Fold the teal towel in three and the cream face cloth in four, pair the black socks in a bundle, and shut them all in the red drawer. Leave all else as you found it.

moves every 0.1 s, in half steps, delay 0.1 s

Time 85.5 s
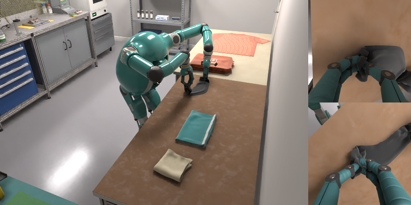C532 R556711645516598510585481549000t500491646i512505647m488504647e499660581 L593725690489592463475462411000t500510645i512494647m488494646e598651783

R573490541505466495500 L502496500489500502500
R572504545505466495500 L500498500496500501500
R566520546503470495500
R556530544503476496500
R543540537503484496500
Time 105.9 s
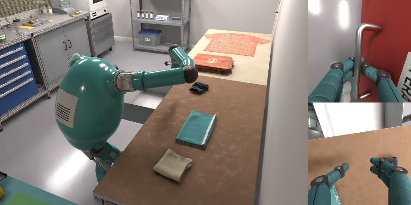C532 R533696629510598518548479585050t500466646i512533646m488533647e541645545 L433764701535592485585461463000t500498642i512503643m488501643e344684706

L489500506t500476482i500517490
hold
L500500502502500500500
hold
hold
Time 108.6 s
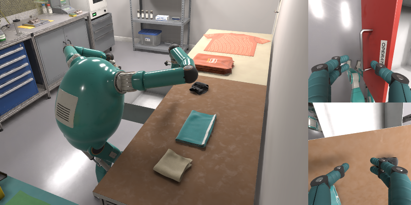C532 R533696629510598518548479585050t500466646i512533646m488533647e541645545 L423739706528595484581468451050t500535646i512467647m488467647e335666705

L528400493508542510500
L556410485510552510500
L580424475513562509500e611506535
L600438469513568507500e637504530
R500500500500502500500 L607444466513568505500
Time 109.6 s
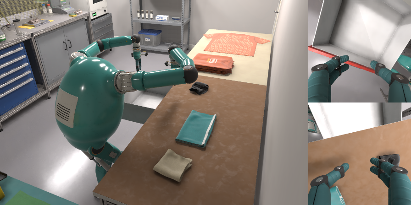C532 R533697628513598518556478580050t500466646i512533646m488533647e541645545 L467704692502600493489493401050t500534646i512467647m488467647e391661712

R501512484503536496500 L613492454519574487500
R502514482503542496500 L613498454519576486500
R502516482503544496500 L614504452520576484500
R504516482503544496500 L611506453520574482500
R503516484503544496500 L609506455518572481500
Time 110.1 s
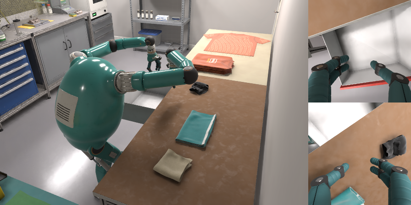C532 R534701623521597514580475554050t500466646i512533646m488533647e541645543 L498702680513599506428513432050t500534646i512467647m488467647e418657699

R501514486503538496500 L593504462515560485500
R500510490500530498500 L571504472513546488500
R501506494500518498500 L542502484508526491500
R500502498 L515502495
L502500500500502498500
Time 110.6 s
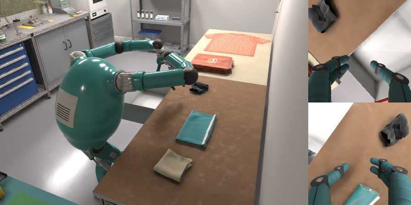C532 R534704621526596509591472530050t500466646i512533646m488533647e541647544 L517703672525596509409527469050t500534646i512467647m488467647e431656688

hold
hold
hold
B500500495
B500500486
B500500473
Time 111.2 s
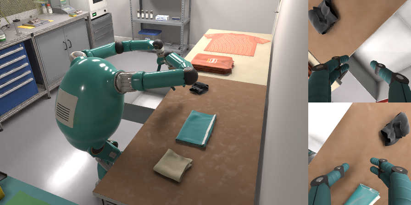C532 R535703619526596509591472530050t500466646i512533646m488533647e541647543 L518703671526596508408527470050t500534646i512467647m488467647e432656688

B500500461
B499501451
B499501442
B500501434
L500500500 B500500428
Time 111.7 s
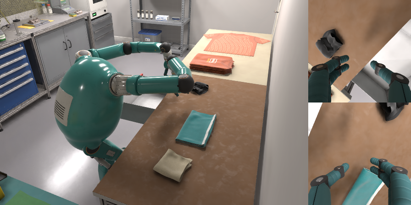C532 R539703596528596504595472513050t500466646i512533646m488533647e533647523 L532703650527596504405527487050t500534646i512467647m488467647e448656682

B499500424
B499501422
B499501423
B500501424
B500501429
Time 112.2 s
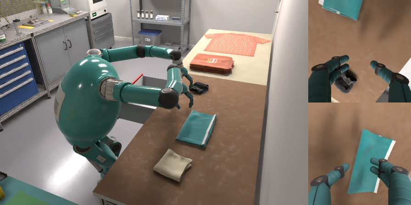C532 R538703557528596496595472486050t500466646i512533646m488533647e511647489 L546703611527596496405527514050t500534646i512467647m488467647e474656666

B500501435
B499500443
B499500452
B500500463
B500500474
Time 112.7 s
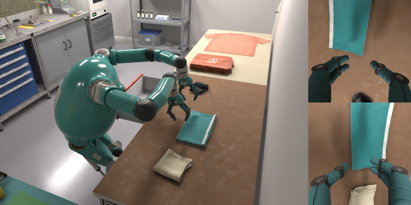C532 R529703528526596490590472465050t500466646i512533646m488533647e487647466 L549703579525596491410527535050t500534646i512467647m488467647e492656647

B500500486
hold
hold
hold
hold
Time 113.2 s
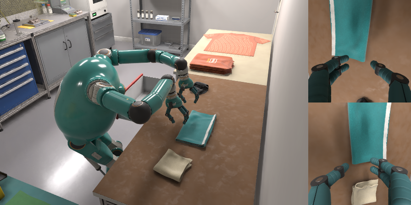C532 R527703524526596489588472462050t500466646i512533646m488533647e481647462 L549703574525596489411527538050t500534646i512467647m488467647e495656643

hold
R500504500 L500502500
R502518498498500498500 L506518499498502498500
R505538495497502495500 L513538498497506493500
R507554493497502493500 L517556497496508491500
R507562493498502491500 L519562496495506493500
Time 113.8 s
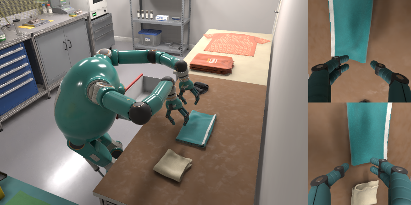C532 R528708523527596488588470462050t500466646i512533646m488533647e482648462 L550707574527596488413529539050t500534646i512467647m488467647e495659644

R505560495497502493500 L513560496497504495500
R505554497 L507554497499504496500
R502544498 L504546499
R502536498 L502536500
R502522498 L500520500
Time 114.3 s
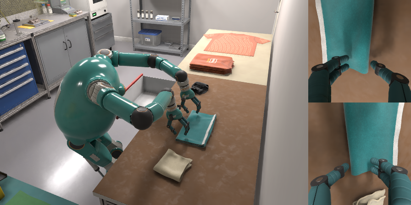C532 R529722522531594486586466462050t500466646i512533646m488533647e483655462 L553723573531594485416534542050t500534646i512467647m488467647e495667645

R500510500 L500510500
R500506500
hold
Rt500498501
Rt500497501
hold
Rt500496501 L502502498
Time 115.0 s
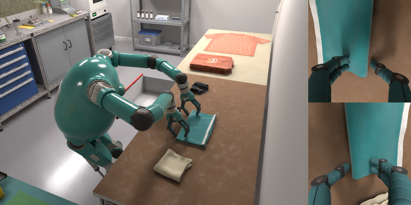C532 R529725522530594486586467462048t500468645i512533646m488533647e483656463 L553725573531594485416534542050t500534646i512467647m488467647e494669644

L504504499
Rt500496501
Rt500495501
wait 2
R502506498t500504500i500495500m500495500 L502504498t500495500i500505500m500505500
R504504499 L504504499
R505504497t500504500i500495500m500495500 L507504497t500495500i500505500m500505500
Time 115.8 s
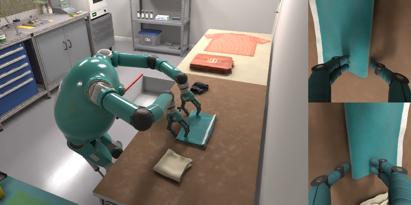C532 R529725522530594486586467462048t500467645i512532647m488532647e483656463 L553725573530594485416534542048t500533646i512468647m488468647e494669644

R505502497t500504500i500495500m500495500 Lt500495500i500505500m500505500
R505500497t500504500i500495500m500495500 L503500496t500495500i500505500m500506500
R505500497t500504500i500495500m500495500 L505502497t500495500i500505500m500505500
R504500499t500504500i500495500m500495500 L507502497t500495500i500505500m500506500
R505500497t500504500i500495500m500495500 L507504497t500495500i500505500m500506500
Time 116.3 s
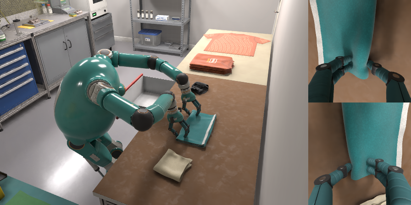C532 R531725522531594486586466462033t500475645i512524646m488524647e483656463 L555726573531594485416534542032t500525645i512475647m488476647e494669643

R505500497t500504500i500495500m500495500 L505504497t500495500i500505500m500506500
R505500497t500504500i500495500m500495500 L505504497t500495500i500505500m500506500
R504502499t500504500i500495500m500495500 L507504497t500495500i500505500m500506500
R506506499t500504500i500495500m500495500 L505504497t500495500i500505500m500506499
R507506497t500504500i500495500m500494500 L505504497t500495500i500505500m500507499
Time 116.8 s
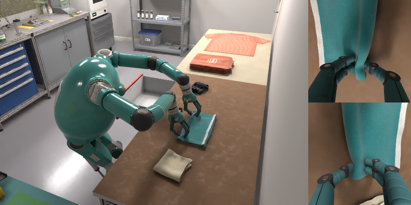C532 R532725521531594486586466462021t500480645i512517647m488517647e483656462 L556727572531594485416534542018t500518646i512482647m488483647e494669641

R507506497t500505500i500495500m500494500 Lt500494500i500505500m500507499
R507506497t500505500i500495500m500494500 L504502499t500494500i500506500
R505506497t500505500i500494500m500493500 L507504497t500499499i500506499m500507499
R505506497t500506499i500494499m500493499 L507504497i500507499m500502499
R505506497t500501499i500493499m500492499 L507504497i500507499
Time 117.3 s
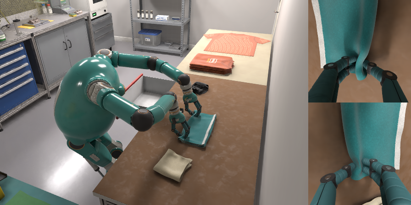C532 R533726521531594486586466462012t500483646i512512647m488512648e483657463 L557727571531594485416534542012t500516647i512487647m488487648e494669639

R505506497i500493499m500497499 Li500507499
R507506497 L507504497i500507499
R505504497i500493499 Li500503499
Rt500502499i500493499 Lt500485494i500511495m500511496
R502506498t500508497i500494497m500494497 Lt500473486i500520489m500520491
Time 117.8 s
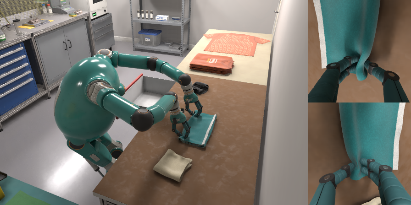C532 R534726520531594486586466462010t500481646i512508647m488509647e483657463 L558727571531594485416534542012t500518646i512491648m488487647e494669638

Rt500521491i500485492m500484493 Lt500465479i500527484m500526486
Rt500532483i500477486m500476487
Rt500533480i500475485m500475486 Li500525486
Rt500532481 Lm500523488
Rm500477487 Lt500468481
hold
R498492500 L502492500
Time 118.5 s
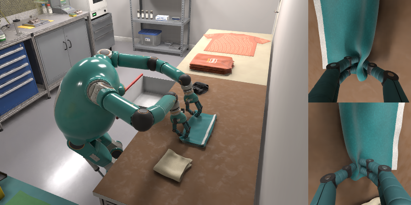C532 R535726520531594486586466462003t500485645i512504645m488505645e483657463 L558727570531594485416534542006t500514645i512493646m488491645e494669638

R500470500 L502468500
R502444498 L504442499
R505424497 L504422499
R506414499500498500500 L504412501500498500500
R505410503500496500500 L502408502
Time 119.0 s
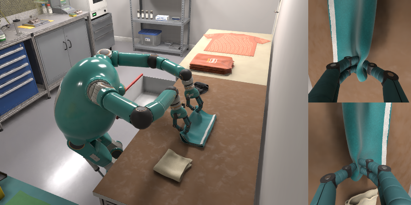C532 R535715520531594486586466462002t500485645i512503645m488505645e482652462 L559716570531594485416534542005t500514645i512493646m488491645e495663638

R507414514500492500500 L493412513500492500500
R511416527500486500500 L484414527500486500500
R514426544500478500500e526480524 L470426547500478500500
R517438557500470498500e532484531 L457438561500468500500
R519454569500464498500e538492536 L448454573500462498500
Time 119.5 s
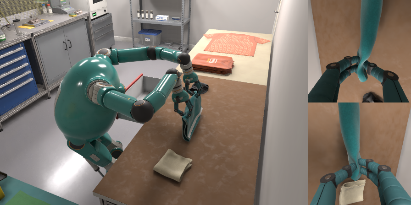C532 R538692525533594490589466471002t500485645i512503645m488505645e484646465 L556692576533594488412535533005t500514645i512493646m488491645e495650643

R517466575500462498500 L443466580500460498500
R517470577498460498500 L442470584500458500500
R519472577498460498500 L440474584500456500500
R519472577500460498500t500530482 L440474584500456500500
R517472575500460498500 L443476582500456500500e474472560
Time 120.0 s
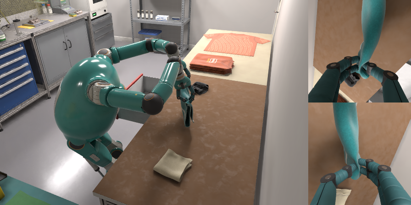C532 R543682545536593501593464504001t500486644i512503645m488505645e495645477 L541682597537593501407537498004t500513645i512493646m488492645e491644663

R515476566500464498500 L451478572500462500500e469458555
R512482551500472498500 L460482555500470500500e471458541
R508492532500484498500 L474490536500480502500e481472523
Le492488509
R502498500500498500500
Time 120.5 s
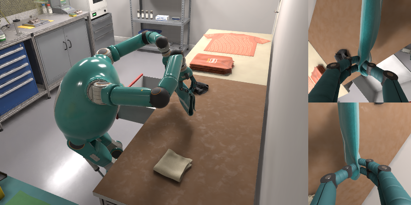C532 R546677561535593512588463530001t500486644i512503645m488505645e502644487 L529676614536593512412538471003t500513645i512493646m488492645e484636676

hold
hold
L500500502 B500500501
R500502498 B500500506
B500500515
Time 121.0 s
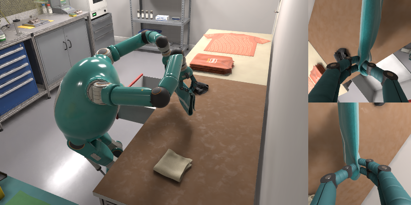C532 R546676562535593512588463531001t500486644i512503645m488505645e502644487 L529676615535593512412537470003t500513645i512493646m488492645e483635677

B500500527
B500500538
B500500547
B501501556
B501501564
